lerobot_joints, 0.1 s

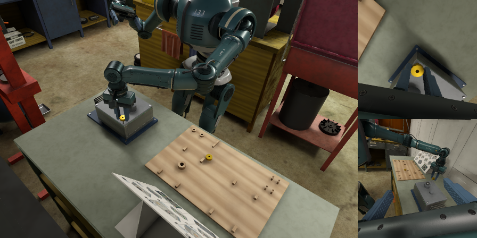R joints -1 43 34 135 -59 82 -57, 307 -213 347, 26 93 -25, 90 -14 41, 110. L joints 79 20 -79 68 -102 93 81, 564 113 140, 0 0 -100, 57 -82 0, 26. Torso joints 475. Base. Camera 869 782 800, -49 -54 -69, -76 65 3
{"right_j1.pos": -1.0, "right_j2.pos": 43.0, "right_j3.pos": 34.4, "right_j4.pos": 135.1, "right_j5.pos": -59.2, "right_j6.pos": 82.3, "right_j7.pos": -56.8, "right_grip.pos": 100, "left_j1.pos": 79.2, "left_j2.pos": 20.2, "left_j3.pos": -79.2, "left_j4.pos": 68.0, "left_j5.pos": -102.0, "left_j6.pos": 92.6, "left_j7.pos": 81.3, "left_grip.pos": 24, "t1.pos": 475.0, "forward.pos": 0.0, "left.pos": 0.0, "turn_left.pos": 0.0}

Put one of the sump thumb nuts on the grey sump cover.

{"right_j1.pos": -1.0, "right_j2.pos": 43.0, "right_j3.pos": 34.4, "right_j4.pos": 135.1, "right_j5.pos": -59.2, "right_j6.pos": 82.3, "right_j7.pos": -56.8, "right_grip.pos": 100, "left_j1.pos": 78.6, "left_j2.pos": 20.1, "left_j3.pos": -79.5, "left_j4.pos": 67.9, "left_j5.pos": -102.4, "left_j6.pos": 91.9, "left_j7.pos": 81.2, "left_grip.pos": 20, "t1.pos": 475.0, "forward.pos": 0.0, "left.pos": 0.0, "turn_left.pos": 0.0}
